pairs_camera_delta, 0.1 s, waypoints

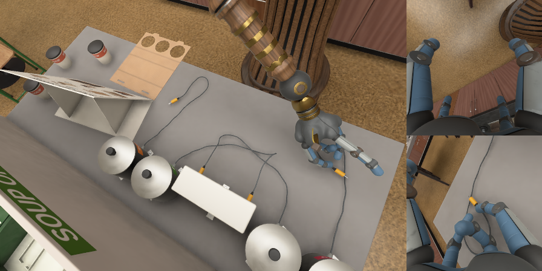R 411 75 684, 57 75 34, -29 -20 94, 95, tips 0 -141 158, 17 0 178, 0 -26 113, -18 0 179. L 907 -348 334, 18 37 91, -92 -26 28, 195, tips 0 110 179, 110 0 179, 0 -110 179, -110 0 179. Base. Camera 762, -18 -37 -91

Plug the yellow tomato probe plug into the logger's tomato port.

R: position x=+3 y=+12 z=+0 rotation rx=-1.0 ry=-1.6 rz=-5.2 grip=-1 thumb thumb_x=+0 thumb_y=+0 thumb_z=+0 index index_x=+1 index_y=+0 index_z=+0 middle middle_x=+0 middle_y=+0 middle_z=+0 ring ring_x=+0 ring_y=+0 ring_z=+0 | L: position x=-1 y=+1 z=+0 | base forward=+0 left=+0 turn_left=+0.0
